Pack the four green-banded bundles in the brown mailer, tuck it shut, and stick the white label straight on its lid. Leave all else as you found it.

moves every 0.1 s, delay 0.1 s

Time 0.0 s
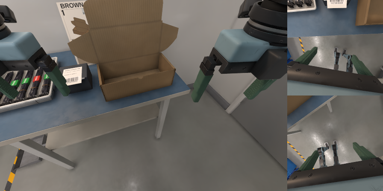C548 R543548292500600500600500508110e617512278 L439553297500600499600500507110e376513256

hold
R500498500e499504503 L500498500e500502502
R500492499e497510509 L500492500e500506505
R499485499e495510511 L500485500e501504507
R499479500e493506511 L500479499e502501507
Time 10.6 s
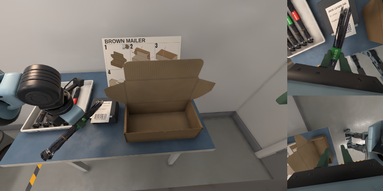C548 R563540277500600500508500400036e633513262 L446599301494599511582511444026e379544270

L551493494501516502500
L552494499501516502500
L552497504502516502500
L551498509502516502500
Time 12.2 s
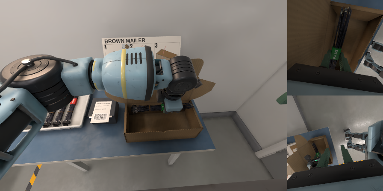C548 R563540277500600500508500400036e633513262 L523601323498597524508524403026e448543296

hold
L500502500
L499512500
L498524499
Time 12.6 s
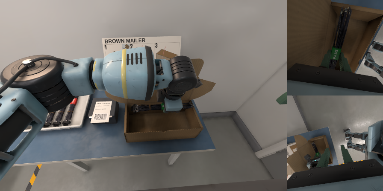C548 R563540277500600500508500400036e633513262 L523601323498597524508524403026e448543296

L498534500
L499539500e501520498
L500540500e503519498
L501538500e504518497
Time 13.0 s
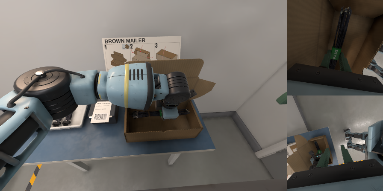C548 R563540277500600500508500400036e633513262 L522617323498597524508524403026e448553295

L500529500
L500518501500500500511
L500510500500500500500
hold
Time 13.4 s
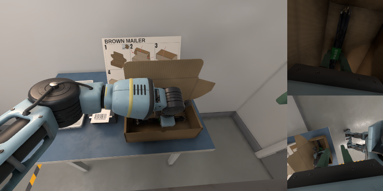C548 R563540277500600500508500400036e633513262 L522629323498597524508524403038e450558294

hold
L499497500
L499485500
L500471500
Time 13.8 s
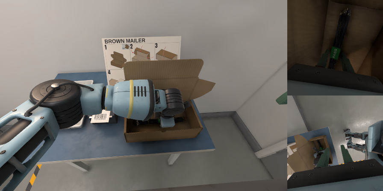C548 R563540277500600500508500400036e633513262 L522628323498597524508524403037e449557295

L500459500
L499453498
L491456495499496500500e489474503
L480464492499492499500e480478503
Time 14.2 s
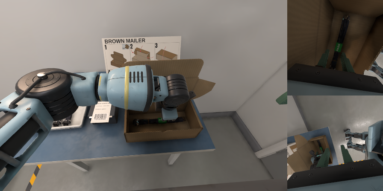C548 R563540277500600500508500400036e633513262 L522609322498597524509524403037e446546296

L466477490499488498500e467487502
L455489489498484498500e458495500
L449495490497483498500e454499497
L448497493498483498500e450501493
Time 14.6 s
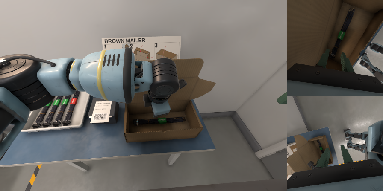C548 R563540277500600500508500400036e633513262 L508600318497597522525522406037e434542296

L448499496498483498500e452502490
L448501499497483498500e452502487
L447501502497483498500e453502484
L448501505498483498500e456502482
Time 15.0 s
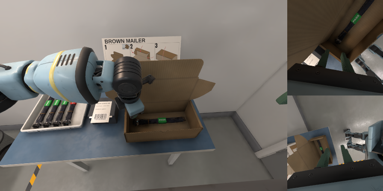C548 R563540277500600500508500400036e633513262 L482600316495598517552517417037e407544290

L449502507498483498500e459502480
L449503508498483498500e461502478
L450502511498483498500
L450503513498483498500
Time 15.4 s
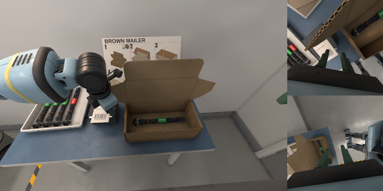C548 R563540277500600500508500400036e633513262 L460601319494599513573513433037e390544280

L450504515498483498500
L451505516498483498500
L452505517498483498500
L453505519498483498500e486499486
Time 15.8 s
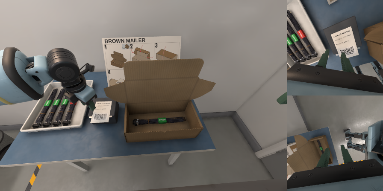C548 R563540277500600500508500400036e633513262 L438602326495600508588508454037e380546271

L453505521498483498500e489499488
L454505522499483498500e492501491
L455507523499483498500e497503497
L456508524498483498500e501503501
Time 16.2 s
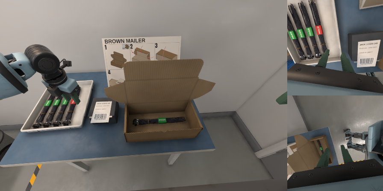C548 R563540277500600500508500400036e633513262 L419605333497600505597504475037e377546268

L457508526498484498500e505503505
L459509526499484499500e508504508
L466510523499486499500e511505511
L475510518499489499500e512504512
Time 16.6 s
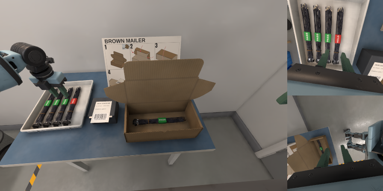C548 R563540277500600500508500400036e633513262 L400608344499600501600501500037e378548270

L488506510500494499500
L497502503
hold
L500500500500500501500
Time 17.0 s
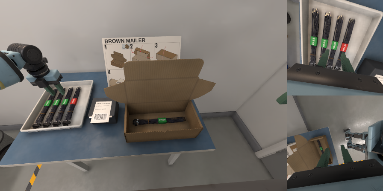C548 R563540277500600500508500400036e633513262 L393611349501600500599499511037e382549273

L500502500
L499513501500499500500
L498525500
L499531500
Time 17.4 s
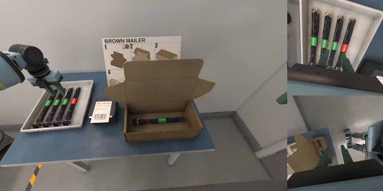C548 R563540277500600500508500400036e633513262 L393613349500600500599500511037e382550273

L500530501
L500525500
L501519500
L500512500
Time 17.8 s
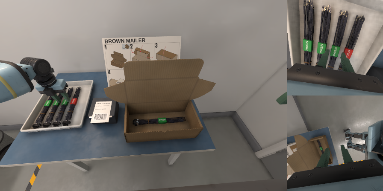C548 R563540277500600500508500400036e633513262 L393626349500600500599500512037e384556274

L500507500
hold
hold
L500500500500500500462
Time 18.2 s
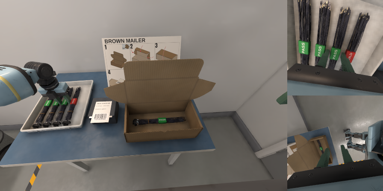C548 R563540277500600500508500400036e633513262 L393630349500600500599500512037e385558274

hold
hold
hold
L500499500
L500494500
